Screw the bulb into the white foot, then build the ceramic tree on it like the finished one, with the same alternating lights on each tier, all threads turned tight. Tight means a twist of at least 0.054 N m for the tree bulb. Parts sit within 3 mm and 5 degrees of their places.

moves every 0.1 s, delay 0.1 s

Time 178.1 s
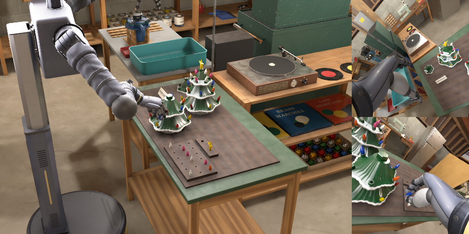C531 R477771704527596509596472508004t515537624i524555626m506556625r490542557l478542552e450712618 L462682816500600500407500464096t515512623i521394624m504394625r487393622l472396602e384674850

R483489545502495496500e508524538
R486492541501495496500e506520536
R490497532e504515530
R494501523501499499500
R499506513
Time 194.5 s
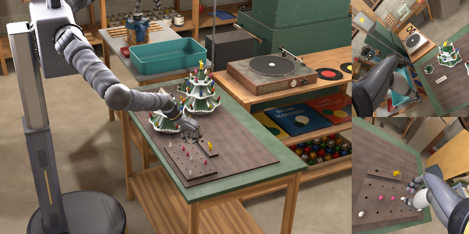C531 R512779664500600500600500498019t515530625i524564626m506564625r490540566l479539559e447694604 L462682816500600500407500464096t515512623i521394624m504394625r487393622l472396602e384674850

hold
Li501500500r500508501l500501501
Li502500500m501500500r500538496l502520507
Li502500500m502500500r502563471l505552498
Lr502553450l507562471
Lr502526452l505541452
Lr501505473l502513464
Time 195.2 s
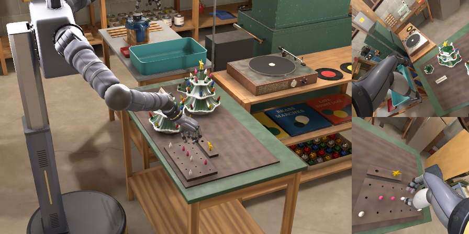C531 R512779664500600500600500498019t515530625i524564626m506564625r490540566l479539559e447694604 L462682816500600500407500464096t515512623i523394624m506394625r489455594l477448600e384674850

Ll500501485
Ll501500498
L501499500r500500498l501500498
L507498502500500498500
L518496504500501496500l500500498e512507495
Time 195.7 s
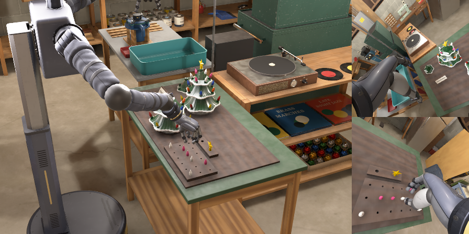C531 R512779664500600500600500498019t515530625i524564626m506564625r490540566l479539559e447694604 L462682816500600500407500464096t515512623i523394624m506394625r490460567l479462563e384674850

L529494508500501495500l500500498e519512492
L540494511499501493500e524514489
Re502497500 L548498515499500492500e528519485
L552504519500499493500e532524480
L552513523500498495500e532527476
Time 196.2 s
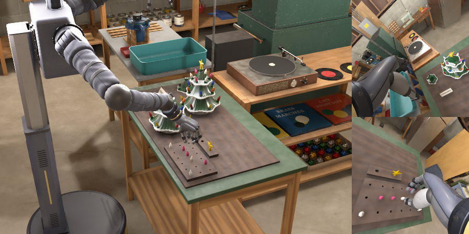C531 R512779664500600500600500498019t515530625i524564626m506564625r490540566l479539559e448693604 L480680821510599499407509465096t515512623i523394624m506394625r490460566l479462560e394681845

L549526524500498497500e531531472
L545539523501498500500e529532469
L538550520501497503500e525531468
L530556515501498505500e520529469
L521557509501499506500e515526471
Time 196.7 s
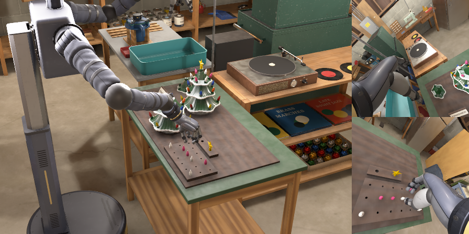C531 R512779664500600500600500498019t515530625i524564626m506564625r490540566l479539559e448693605 L505696833512599499408510462096t515512623i523394624m506394625r490460566l479462560e411696830

L513553504501499507500e511522474
L507543501501500506500e507516481
L503527500501500504500e504510488
L501512500
hold
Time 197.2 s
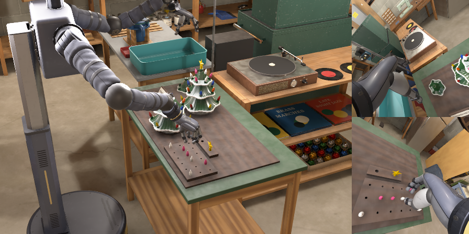C531 R512779664500600500600500498019t515530625i524564626m506564625r490540566l479539559e448693605 L511721835500600499408500462096t515512623i523394624m506394625r490460566l479462560e417706818

hold
hold
hold
L500507500t500495501i501509501m500506500
L500517500t500488501i501515501m500512500
L499528500i500514500m500512500
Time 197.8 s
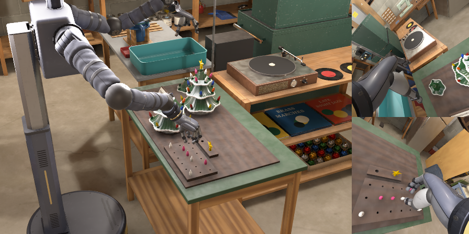C531 R512779664500600500600500498019t515530625i524564626m506564625r490540566l479539559e448693605 L512723835500600500408500461096t515511623i523397625m506395625r490460566l479462560e417707818

L499537500t500487500i500511500m500512500
L499546500t500487500i500512500m500512500
L500551500t500486500i500513500m500512500
L500553500t500487500i500512500m500512500
L500553500t500489500i500505500m500512500
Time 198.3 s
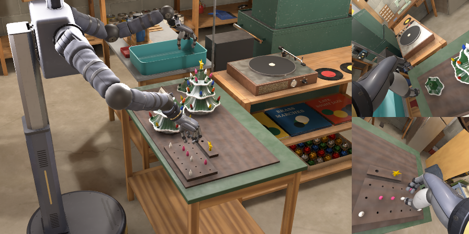C531 R512779664500600500600500498019t515530625i524564626m506564625r490540566l479539559e448693605 L511744835500600500408500461058t515490624i524420625m506415625r490460566l479462560e412716815

L500553499t500491500i500505500m500507500
L499551499t500498500m500505500
L499546500t500498500i500503500m500503500
L500539500t500497500i500502500l500499499
L500527500t501487498i499506499m500507498r500499498l501500498
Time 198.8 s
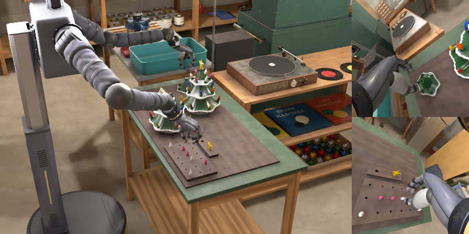C531 R512779664500600500600500498019t515530625i524564626m506564625r490540566l479539559e448693605 L511772835500600500408500461037t515480624i524428625m506427625r490460566l479462560e410722810

L500517500t500497500i500502500m500502500r500499500l500500499
L499508500t500502500i500499500m500499500r500500501
Lt499506501l500500501
hold
L500500501
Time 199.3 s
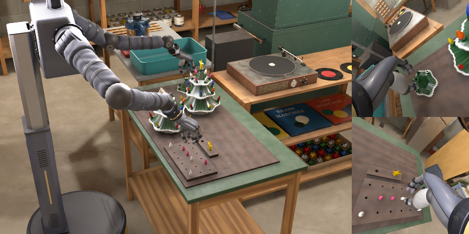C531 R512779664500600500600500498019t515530625i524564626m506564625r490540566l479539559e448693605 L511781835500600500408500461032t515476624i524430625m506429625r490460566l478461559e411723808

L500500501500501500500
hold
hold
L500505500
L500510500
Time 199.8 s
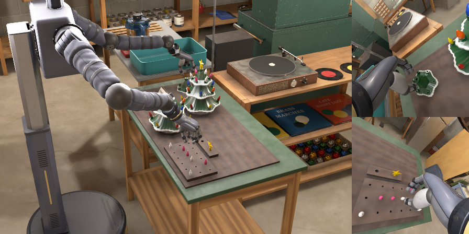C531 R512779664500600500600500498019t515530625i524564626m506564625r490540566l479539559e448693605 L511781835500600500407500462033t515477624i524429625m506429625r490460566l479461560e411722808

L500512500
L500512500
L500511500
L500509500501500500500
L500507500
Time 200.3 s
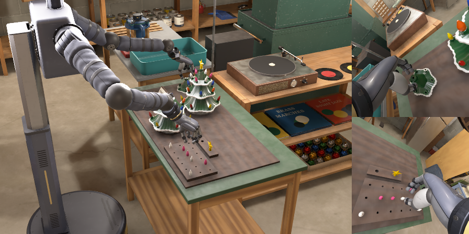C531 R512779664500600500600500498019t515530625i524564626m506564625r490540566l479539559e448693605 L511787835500600500407500462033t515477624i524429625m506429625r490460566l479461560e413722807

L500506500
hold
hold
hold
Lt500494500i500504500m500504500
hold
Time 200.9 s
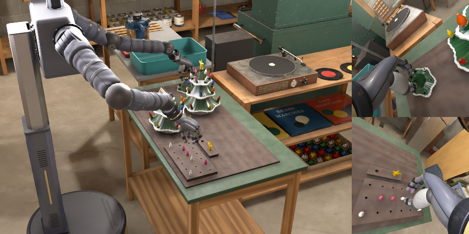C531 R512779664500600500600500498019t515530625i524564626m506564625r490540566l479539559e448693605 L511789835500600501407500462033t515477624i524429625m506429625r490460566l479461560e414721806

Lt500494500i500504500m500504500
Lt500495500i500504500m500504500
Lt500496500i500504500m500504500
Lt500496500i500504500m500504500
L500500500t500501500i500504500m501504500
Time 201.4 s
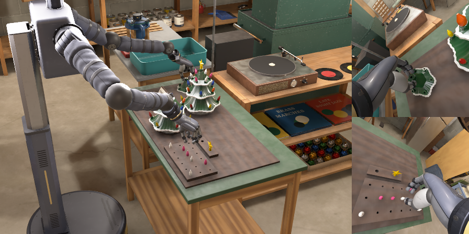C531 R512779664500600500600500498019t515530625i524564626m506564625r490540566l479539559e448693605 L511789835500600501407500462020t515470625i524435625m506435625r490460566l479461560e414721806

Li500502500m501504500
Li500499500m500505500
Lt500494498i500502499m500501499
Lt501486497i499506499m499504498r500500497l500499498
Li499506499l501500497
L500496500t501490498r500500497l501499497
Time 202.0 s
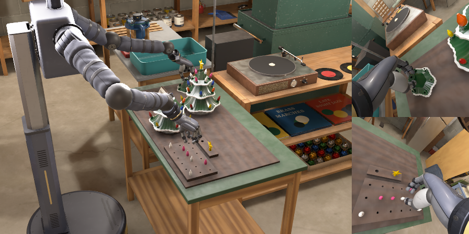C531 R512779664500600500600500498019t515530625i524564626m506564625r490540566l479539559e448693605 L511789835500600501407500462015t515469624i524438625m506439625r490460566l478461559e414721806

L500489500t501489497i499506498m500505498r500500497l501499497
L500479500500501500500t501487496i499508497m500506497r500500497
L499468499500502500500t502485495m500507497r500500497l500500498
L497458495500504500500t502486495m500506497r500500497l500500498
L495452489500506500500t502484495i498509497m500507497l500500498
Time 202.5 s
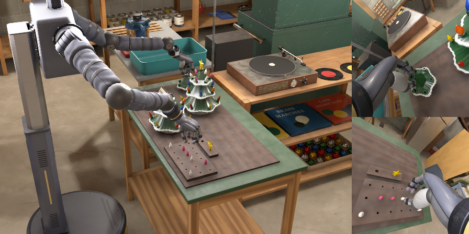C531 R512779664500600500600500498019t515530625i524564626m506564625r490540566l479539559e448693605 L511781835500600501407500463014t515467624i524438625m506440625r490460561l479460555e411723808

L492452482500507500500t502483494i498510497r500499497l500499498e488503512
L489455474499507500500t502482494m500508497l500499498e488504510
L485462465499508500500e488507505
L482469459500508500500i498511496r500499499l500499499
L480478455500508501500
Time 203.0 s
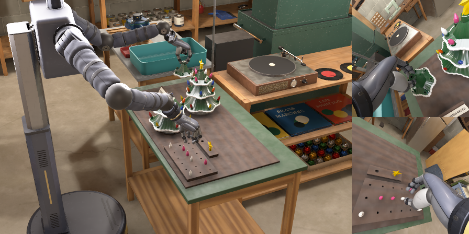C531 R512779664500600500600500498019t515530625i524564626m506564625r490540566l479539559e448693604 L506757824501600501403501475013t515467624i524438625m507440625r490459557l478459552e404726813

L479484452499508501500
L481488450499508501500r499499499
L482489449500508500500
L485489448500508500500
L487489447499508501500
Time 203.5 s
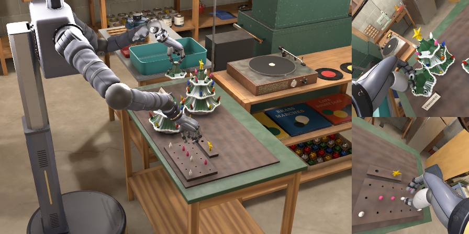C531 R512779664500600499600500498019t515530625i524564626m506564625r490540566l479539559e448693605 L495748795501600501400501491013t515467624i523438625m507440625r490458556l478458551e399733808

L489488447499508501500e507503486
L491488447500508500500e510496494
L494488447500507500500e515490499
L496489448499507500500e520483502
L497489447499508500500e522484497
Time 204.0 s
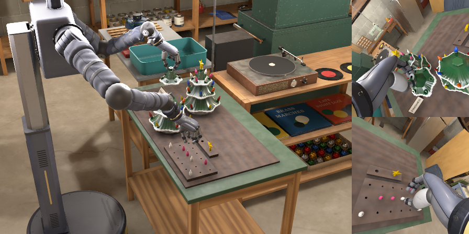C531 R512779664500600500600500498019t515530625i524564626m506564625r490540566l479539559e448693605 L490743769500600501400500504013t515467624i523438625m507440625r490458556l478458551e404732804

L498490448500508500500e521489485
L498492450500507500500
L498493455500505500500
L498498466499504500500
L499504479499502500500
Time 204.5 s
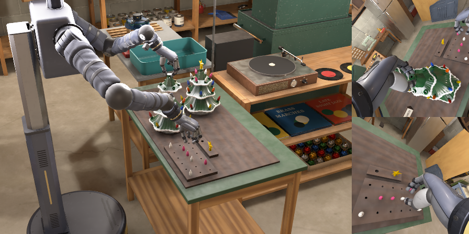C531 R512779664500600500600500498019t515530625i524564626m506564625r490540566l479539559e448693605 L489738741500600501402500517013t515467624i523438625m507440625r490458556l478458551e414726796

L500509490t501482494m499507497r500499500
L500510497
L499508500
hold
hold
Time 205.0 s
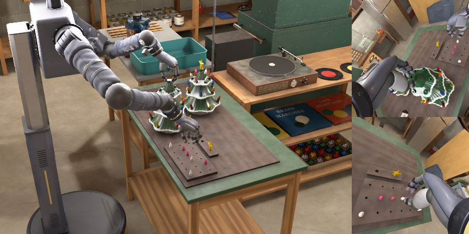C531 R512779664500600500600500498019t515530625i524564626m506564625r490540566l479539559e448693605 L489742735500600500402500519013t515467624i523438625m506440625r490457556l478458551e414728792

hold
hold
hold
L500499500501503499500
L500499500501506499500
L500501501
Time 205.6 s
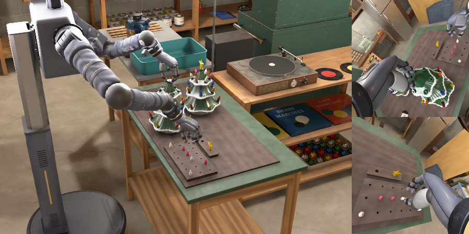C531 R512779664500600500600500498019t515530625i524564626m506564625r490540566l479539559e448693605 L489742735501600501402501521013t515467624i523438625m506440625r490457556l478458551e414728793

L500503501
L499504500
L499504500
L500504500
L500504500
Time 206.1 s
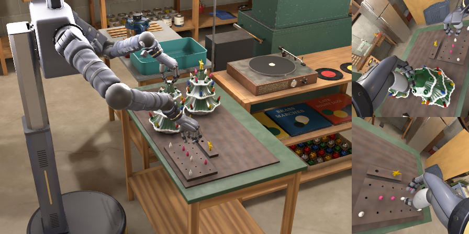C531 R512779664500600500600500498019t515530625i524564626m506564625r490540566l479539559e448693605 L489744736501600501403501524013t515467624i523438625m506440625r490457556l478458551e413728793

L499502500
hold
hold
hold
hold
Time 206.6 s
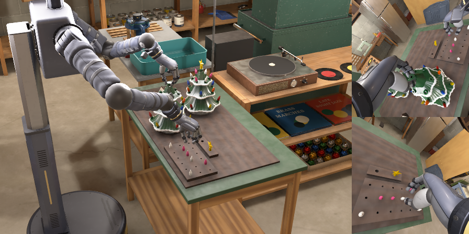C531 R512779664500600500600500498019t515530625i524564626m506564625r490540566l479539559e448693605 L489746736501600501403501524013t515467624i523438625m506440625r490457556l478458551e413729794

L500503500
L500506500
L500506500
L500504500
L499503500
hold
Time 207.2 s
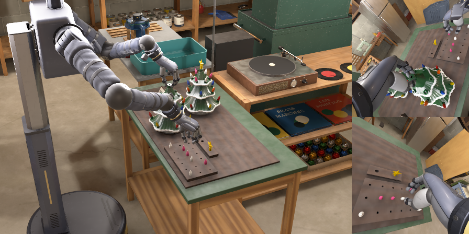C531 R512779664500600500600500498019t515530625i524564626m506564625r490540566l479539559e448693605 L489748736501600501403501524013t515467624i523438625m506440625r490457556l478458551e412730793

L500500500
L500500500t500482494i499511496m500506498
hold
hold
Lt501491497i499505498m500503498
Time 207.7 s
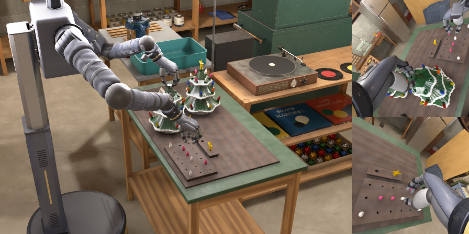C531 R512779664500600500600500498019t515530625i524564626m506564625r490540566l479539559e448693605 L489749736501600501403501524013t514467624i524439625m506440625r490457556l478458551e411730793

Lt501500500i499500500m500501500
L500500500500501500500t501501500i499498500m500499500
Lt501502500i500497500m500497500
Lt501503500i500496500m500496500
Lt501508500i500492500m500491500r500501502l500501501
